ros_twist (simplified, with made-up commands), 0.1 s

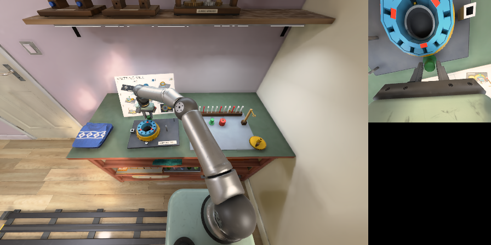R 613 408 69, 0 0 -100, 7 100 0, 33. Base. Head 0 50. Camera 10 150 725, 64 0 -77, 0 -100 0

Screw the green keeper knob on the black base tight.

twist: {linear: {x: 0.005, y: 0.003, z: 0.000}, angular: {x: 0.01, y: 0.00, z: 1.75}}
gripper: {position: 0.033}
cmd_vel: {linear: {x: 0.000, y: 0.000}, angular: {z: 0.00}}
head: {pan: 0.00, tilt: 0.00}
